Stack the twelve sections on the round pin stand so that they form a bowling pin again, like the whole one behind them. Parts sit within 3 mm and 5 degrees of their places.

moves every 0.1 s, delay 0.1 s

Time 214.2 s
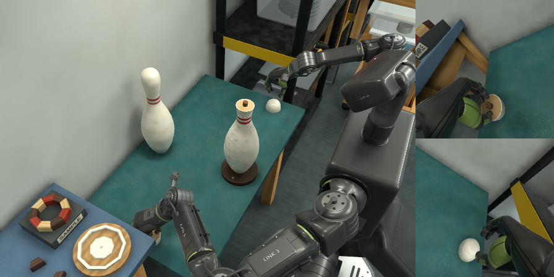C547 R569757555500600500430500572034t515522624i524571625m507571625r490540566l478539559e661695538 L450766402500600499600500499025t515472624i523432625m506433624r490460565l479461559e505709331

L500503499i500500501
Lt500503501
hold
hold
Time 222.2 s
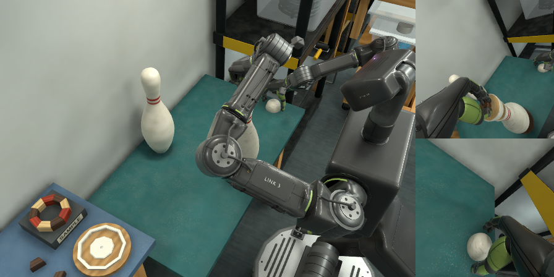C547 R569773555500600500430500572080t515499624i524594625m507594625r490540566l478539559e657699540 L526680470500600500558500418007t516465624i524444626m506442625r490457556l478458551e503662389

hold
L500499498
L500500498
L500500498
L500501498
L500501498
L500501498
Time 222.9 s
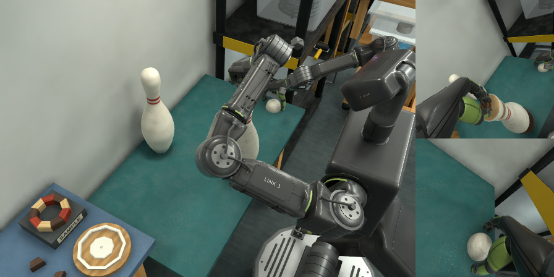C547 R569773555500600500430500572080t515499624i524594625m507594625r490540566l478539559e657699540 L526680470500600500558500418007t516465624i524444626m506442625r490457556l478458551e503662389

L500502498
L500502498
L500502499
L501501499
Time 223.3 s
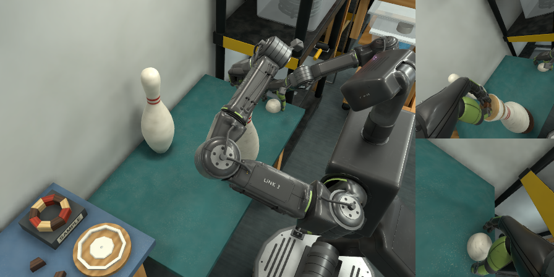C547 R569773555500600500430500572080t515499624i524594625m507594625r490540566l478539559e657699540 L526682469500600500558500418007t516465624i524444626m506442625r490457556l478458551e502663388

L501501499
L500502499
L500503498
L500502498
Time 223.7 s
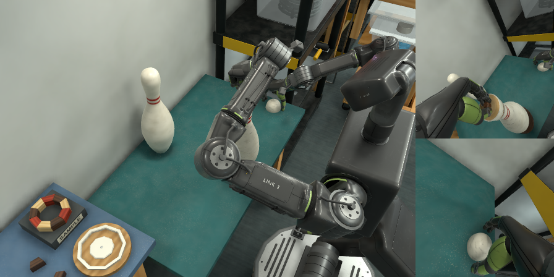C547 R569773555500600500430500572080t515499624i524594625m507594625r490540566l478539559e657699540 L526683470500600500558500418007t516465624i524444626m506442625r490457556l478458551e502663389

L500501498
L500501499
L500501499
L500501499
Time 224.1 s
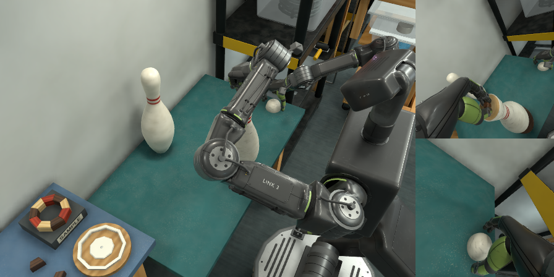C547 R569773555500600500430500572080t515499624i524594625m507594625r490540566l478539559e657699540 L526684469500600500558500418007t516465624i524444626m506442625r490457556l478458551e501664388

hold
L501500499
L501500499
L501501499
